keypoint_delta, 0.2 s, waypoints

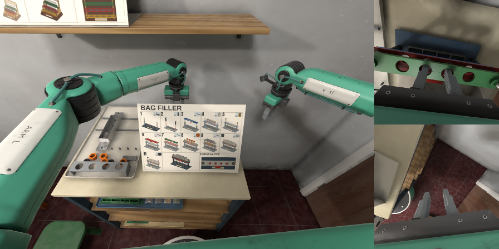R 369 470 511, 0 100 1, 80 0 60, 27. L -48 495 591, 0 100 -1, 100 0 -3, 35. Base. Camera 628, 0 72 69, 100 0 0

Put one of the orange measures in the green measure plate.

R500500500 L500493499500500501500500501 B500500500
